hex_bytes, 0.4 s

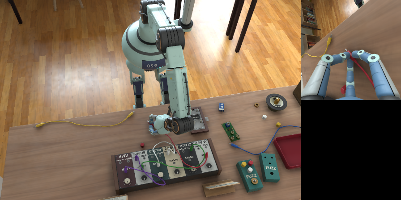R 22 1178 725, -47 75 47, 54 66 -52, 9, tips 0 -11 145, 12 4 145, -12 4 145. Base. Camera 1199, 1 80 60, 100 -1 0

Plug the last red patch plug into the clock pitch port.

7F45F54BE3CF807818FFF8008217F27CF7D97DD8317DB7E4800800800
